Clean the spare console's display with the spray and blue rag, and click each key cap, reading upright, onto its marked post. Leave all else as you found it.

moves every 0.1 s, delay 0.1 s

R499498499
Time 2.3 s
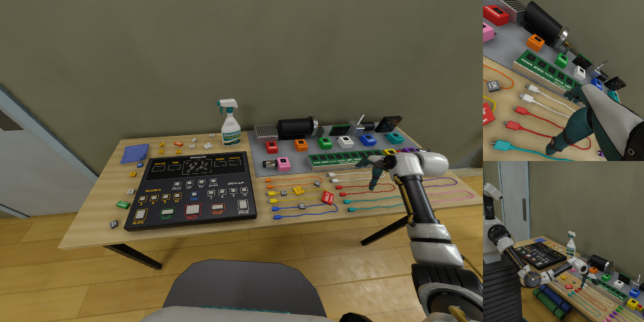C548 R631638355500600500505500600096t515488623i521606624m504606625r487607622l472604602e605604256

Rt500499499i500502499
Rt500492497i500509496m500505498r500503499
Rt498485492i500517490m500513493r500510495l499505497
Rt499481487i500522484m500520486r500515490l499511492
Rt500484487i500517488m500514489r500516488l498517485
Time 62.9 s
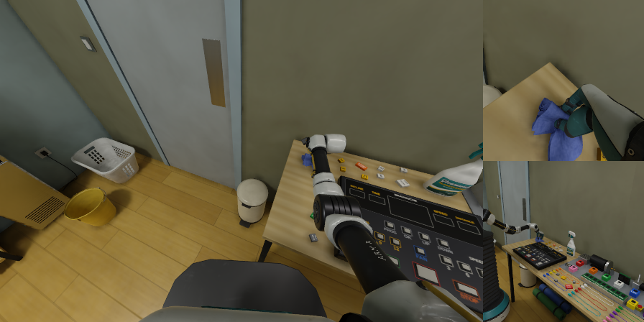C548 R594655396500600501526500597006t516531625i521552626m504552627r488543620l473549609e562601297

R499500498t499482500i500530501m500533500r497537504l496534501
R499499498t499469499i499537499m500535499r498539501l502538497
Rt500463499i498533497m500529498r501525499l504525496
R499498499t500479498i498524494m500521496r502512498l503511497
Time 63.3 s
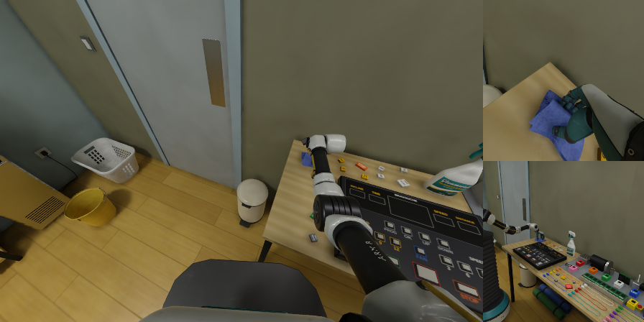C548 R594655396500600500526500597058t515511625i522584627m504584626r485582624l470587610e562601297

Rt500494499i498515495m500514496r502508498l502504499
Rt500502500i500501500m500507498l501503499
Ri501494503m500497502
Rm500493503
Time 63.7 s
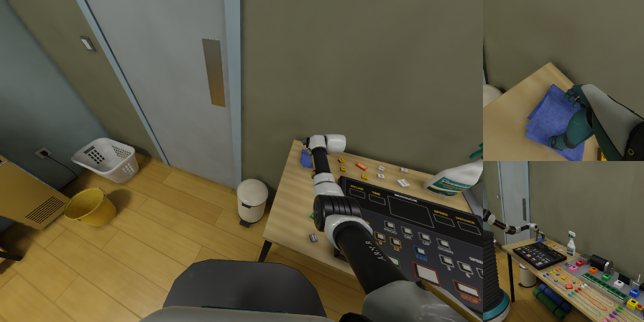C548 R594655396500600500526500597083t515500624i520597624m504599623r488593621l473594607e562601297

Rm500494502
Ri500498500l500501500
hold
hold
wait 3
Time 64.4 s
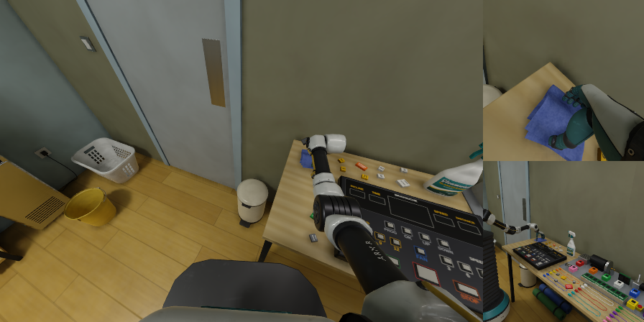C548 R594655396500600500526500597078t515500624i521593625m504594625r488593621l472595607e562601297

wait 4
R499497498
R499493498
R499488499
R499480499
R499473499
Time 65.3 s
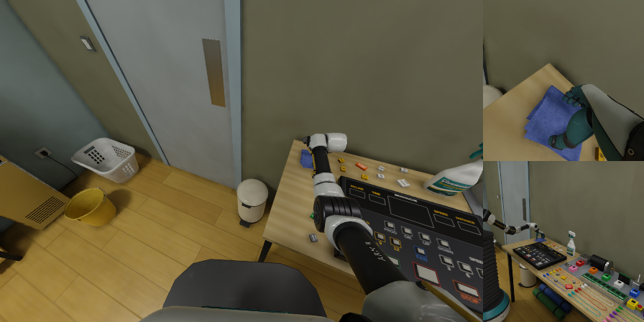C548 R594651396500600500526500597078t515500624i521593625m504593625r488593621l472595607e562602296

R499468499
R499469499
R499478499
hold
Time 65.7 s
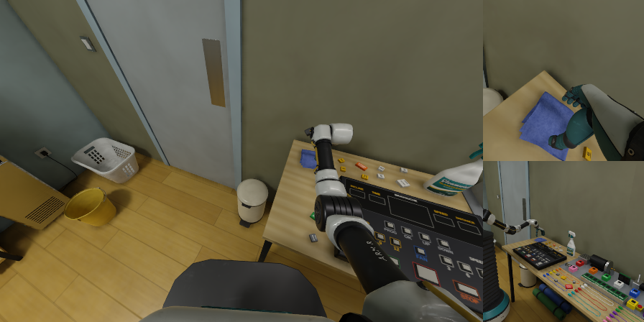C548 R594641396500600501526500597078t515500624i521593625m504593625r488593621l472595607e563601297

hold
hold
Ri500501500m500499500
Rt500497501i499504501m500486497r500493500l500498501
Rt500493500i497509500m500467484r500468491l502482503
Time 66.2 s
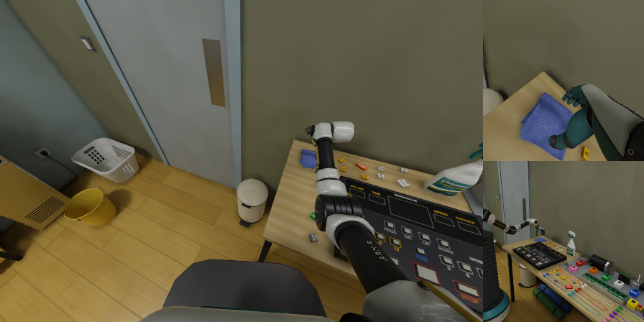C548 R594640395500600500526500597078t515499624i521595626m504589625r488592621l472594607e563601297

Rt500490499i495510498m501456463r502450468l506454493
Rt500491499i495507498m502469458r503459453l507447466
Ri497504499m501485472r502481460l503468452
Rm501496489l501491464
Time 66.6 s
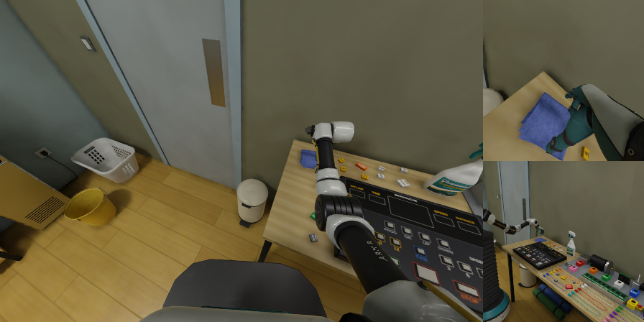C548 R594640395500600500526500597072t515489623i515605624m505546584r490541581l479539586e563601297

Rm501499493l499502485
Rr500500498l500501496
Rm500500497r500500498l500501498
Rr500500498
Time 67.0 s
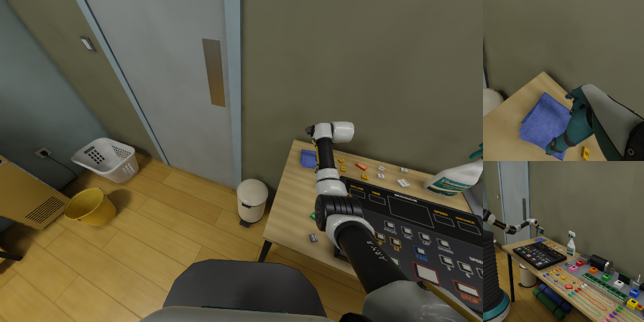C548 R594640395500600500526500597071t515488623i515604624m506544574r490540569l478539561e563601297

Rr500500498l501500499
hold
Rr500501499
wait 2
R511501494500501500500t500508501i500496501
R525505488500502500500t500517501i500488501
R541509481500504500500t500516501i500488500
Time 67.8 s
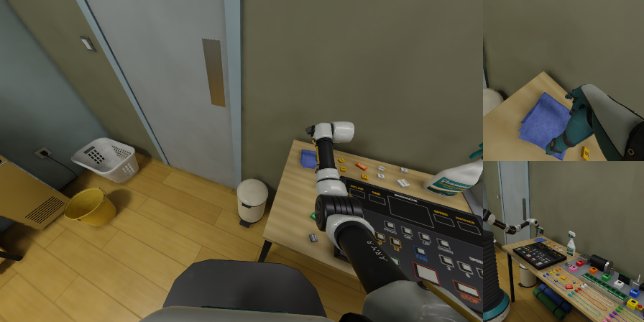C548 R595641395500600500526500597068t515490623i515602625m506544575r490540567l479539560e564601296

R549511478500504500500t500513500i500492499
R553512476500504500500t500514500i500491499
R551512477500504500500t500513500i500487500
R542509481500504500500t500505500i500487500
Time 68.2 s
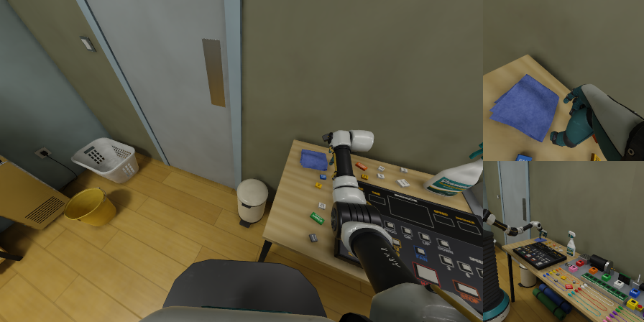C548 R614646387500600500531500595041t515510624i515588625m506544575r490540567l479539560e574603291

R531506485500503500500t500502500i500495500
R518503491t500502500i500497500
R509500495500501499500i500498500
R502499497i500496500r500500499
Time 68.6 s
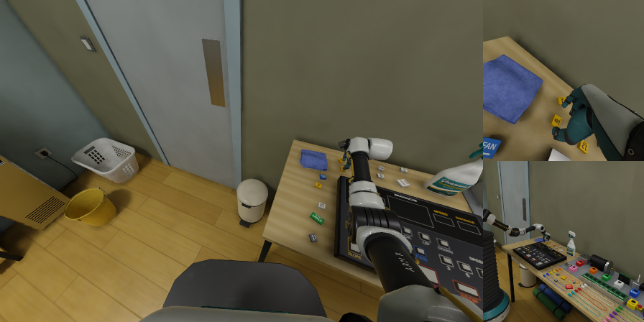C548 R627649381499600500535500594029t515517624i515577625m506544575r490540567l479539560e582601288

Rt501511498i501487498m500500497r500500497l500500498
Rt500505500i500496500m500500499r500500499l500500499
R499497499t500498500i500504500m500500501r500500501l500500501
Ri499507501l500500501
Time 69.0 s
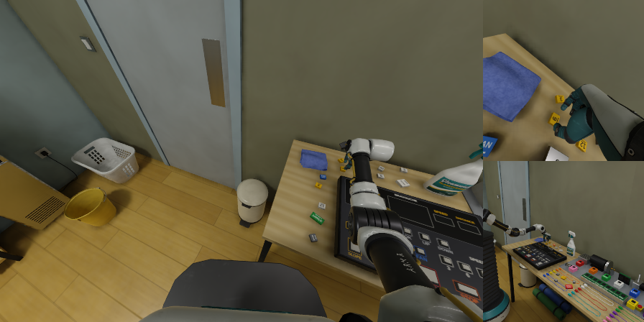C548 R628650381500600500535500594017t515524624i516569625m506543573r490540565l479539558e582602288

Rm500500501
hold
hold
R498508500t500505500i500495500
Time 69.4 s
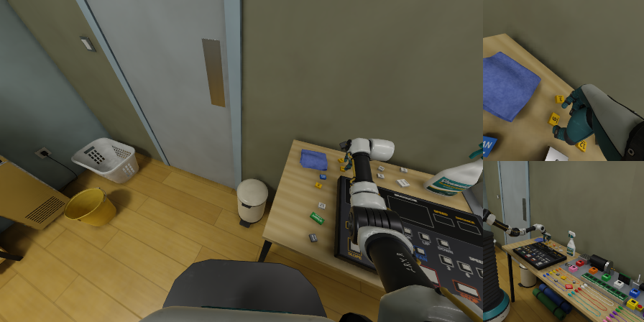C548 R628650381500600500535500594025t515519624i515575625m506543574r490540566l478539559e582601288

R498518500
R498520500i500495500
R499513499t500503500i500495500
R499505499t500503500i500495500
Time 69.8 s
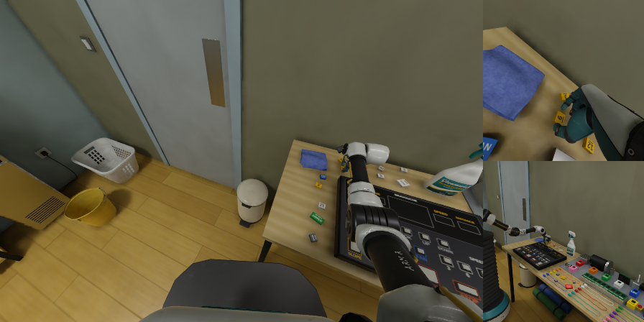C548 R628656381500600499535501594018t515524624i515570625m506543574r490540566l478539559e581601289

R499500498i500495500
R499500497500499500500t499503500i500494500
Rt500503501i501494500
Rt500503500i501493499
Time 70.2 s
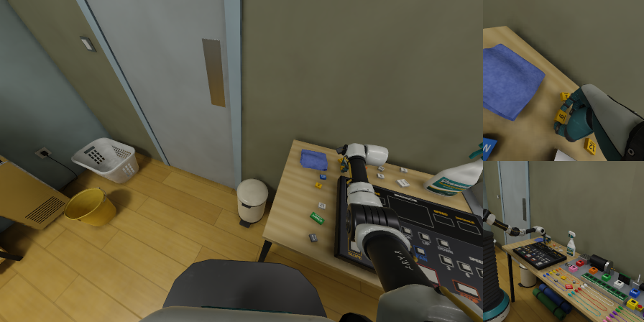C548 R629657382500600501535499594013t515526624i515565626m506543574r490540566l478539559e581601289

Ri501494498r500500499
Rt501507498i501491497m500500497r500500497l501500498
Rt501511497i501488496
Rm500500497r500500497l501501497
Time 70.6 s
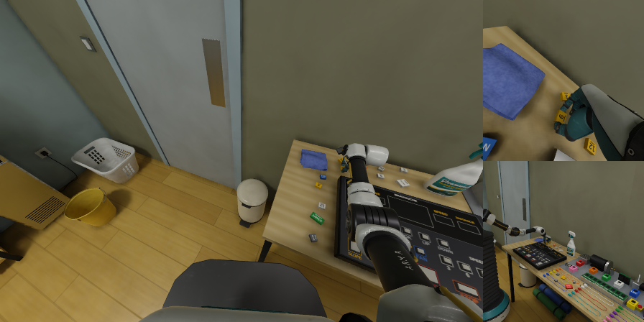C548 R629657382500600500535500594012t515527624i515563625m506544573r490540565l479539558e581601289

Rt501512497m500500497r500500497
Rm500500497r500500497l501500498
R499498498m500500497r500500497l500500498
R499493498
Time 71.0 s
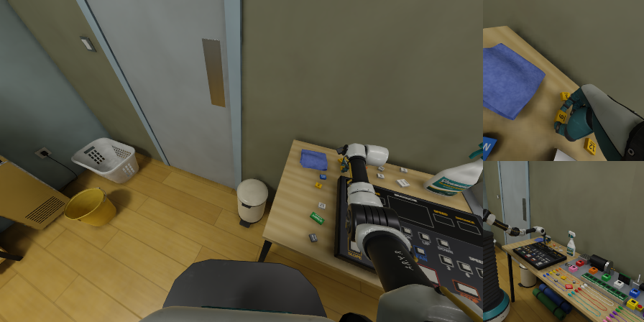C548 R629657382500600500535500594011t515527624i515563625m506544569r490540561l479540555e581601290

R499483498i502488497m500500497r500501497l500500498
R499470499
R494459496500505500500m500500497r500501497l500501498
R485452492500512500500
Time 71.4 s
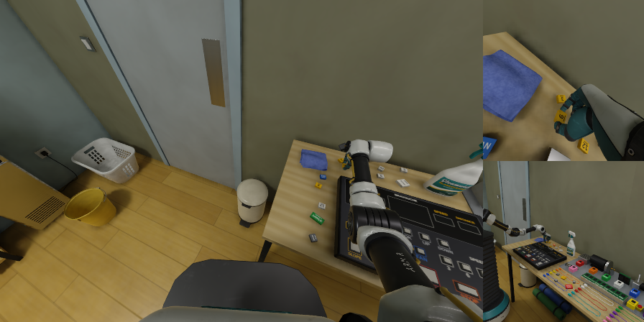C548 R628650381500600500535500594011t515527624i515563626m507544566r490541558l479540553e582601288

R472456486500521500500m500501498r500501498
R461471481500529500500m500501498l500501499
R455484478500535500500
R453489477499538501500r499502499
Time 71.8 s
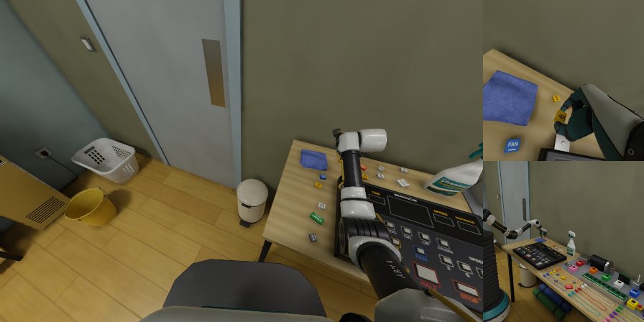C548 R617636376500600501562499578012t515527624i515563626m507545563r490542556l478541551e577608284

R457490479499535501500
R465492483499528500500
R476495488499519500500
hold
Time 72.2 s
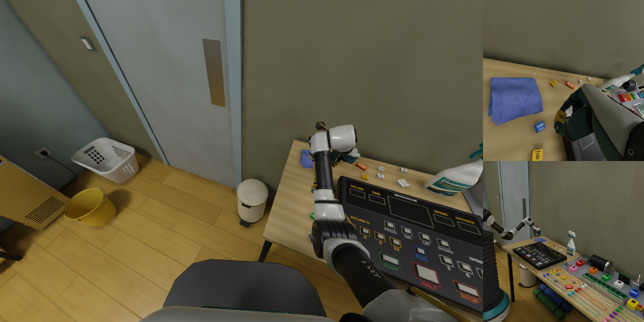C548 R602633368500600500590500543012t515527624i515563626m507545563r490543556l478542551e560614285

R496498498
hold
hold
hold
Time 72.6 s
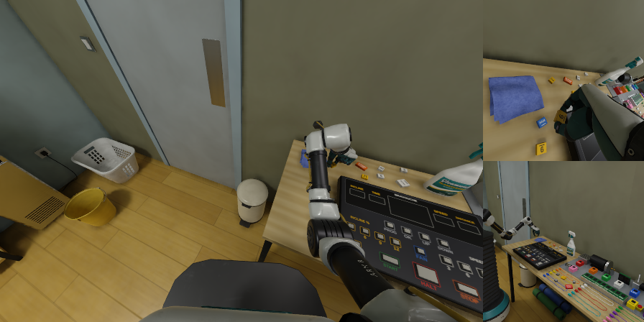C548 R601633367499600500591501541012t515527624i515563626m507545563r490543556l478542551e559614285

hold
hold
R498499500
hold
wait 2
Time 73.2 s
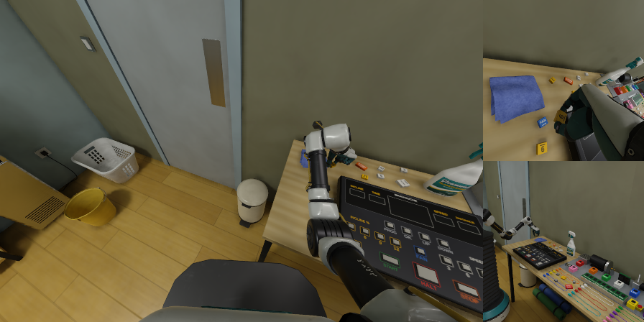C548 R600633368499600500591501541012t515527624i515563626m507545563r490543556l478542551e558614285

B498501496
B493505484
R499497498 B487511467
B481516451
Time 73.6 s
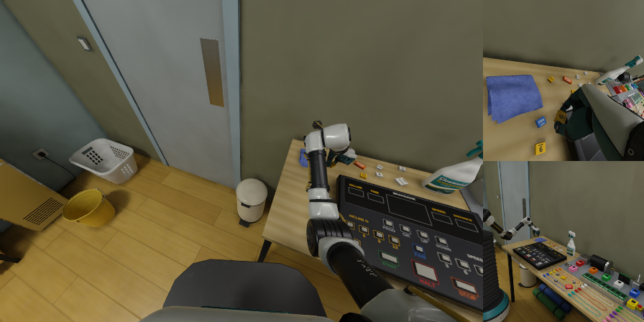C548 R600633367499600499591501541012t515527624i515563626m507545563r490543556l478542551e557614282

R497495496501500499500 B476520440
Rt502512497i501489497 B474522435
B474522435
B477520441
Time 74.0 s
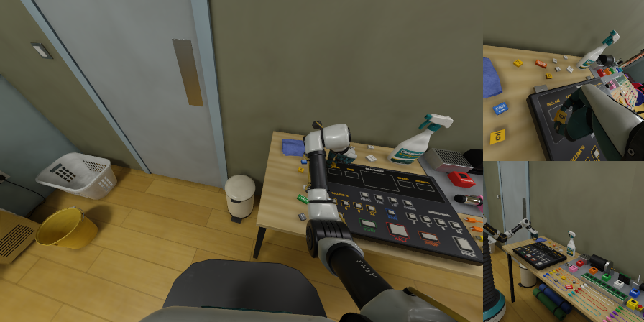C548 R600632367500600500591500541012t515527624i515563626m507545563r490543556l478542551e558614285

B481516451
B487511465
B494505482
hold
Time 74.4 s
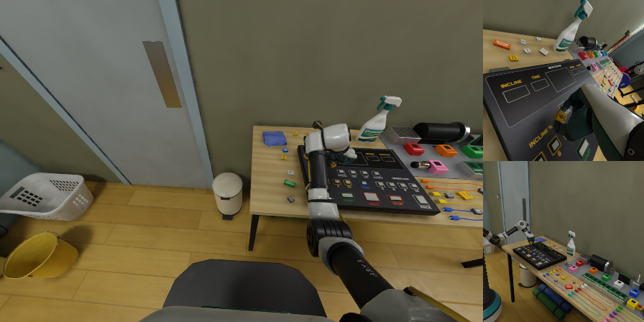C548 R601632368500600501591500541012t516527624i515563626m507545563r490543556l478542551e559614287

hold
hold
hold
hold
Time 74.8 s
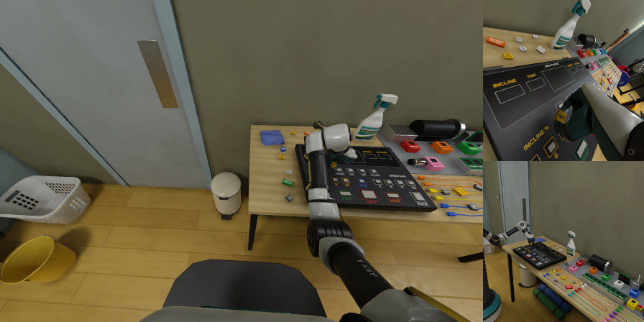C548 R601633368500600500591500541012t516527624i515563626m507545563r490543556l478542551e558614285

hold
hold
hold
hold
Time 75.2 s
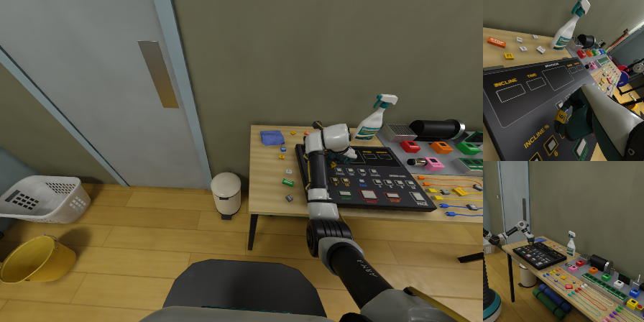C548 R601632368500600500591500541012t516527624i515563626m507545563r490543556l478542551e558614286

hold
R495500493500507500500
R490503487500515500500
R485507480500523500500
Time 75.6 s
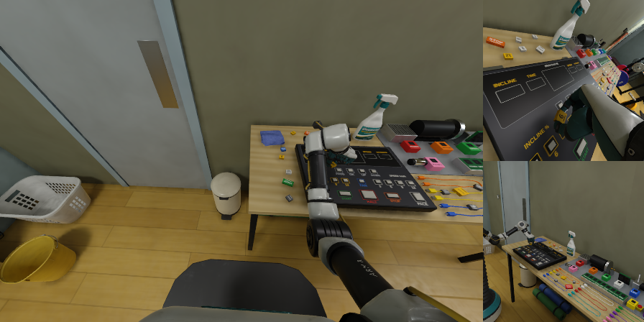C548 R600633367500600500592500538012t516527624i515563626m507545563r490543556l478542551e558614285

R483509477500527500500
R485508479500525500500
R489506485500519500500
R494504491499511500500
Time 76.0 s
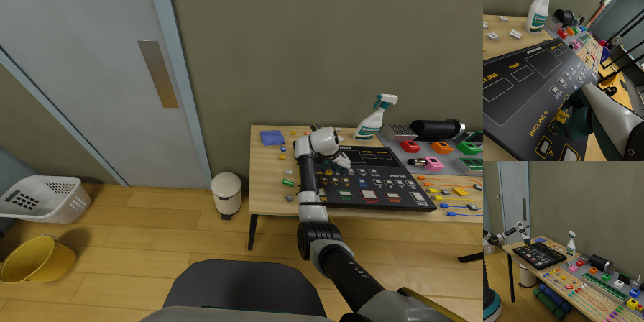C548 R594637359500600501600500503012t516527624i515563626m507545563r490543556l478542551e551616284

R497503495499506500500
R498500498
Rt500512497
hold
